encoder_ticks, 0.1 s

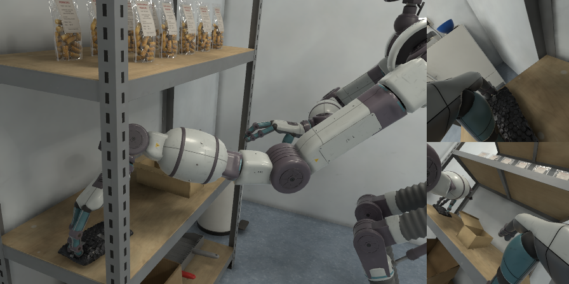R joints 80 39 -90 134 -31 -66 80, 566 83 125, 57 30 -77, 68 36 64, 119, tips 21 -14 152, 30 130 154, 6 130 154. L joints 78 14 29 63 -37 -81 50, 827 693 43, 1 -1 -100, -9 -100 1, 119, tips 21 14 152, 30 -130 153, 5 -131 155. Torso joints 267. Camera 274 1335 601, 34 -88 -34, -92 -39 7
2956,2495,1027,3570,1699,1292,2958,119,21,-14,152,30,130,154,6,130,154,2937,2209,2383,2765,1624,1123,2615,119,21,14,152,30,-130,153,5,-131,155,267

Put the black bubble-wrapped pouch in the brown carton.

2957,2495,1027,3569,1700,1292,2958,119,21,-14,152,30,130,154,6,130,155,2932,2209,2384,2753,1623,1138,2626,119,21,14,152,30,-130,153,5,-130,155,267
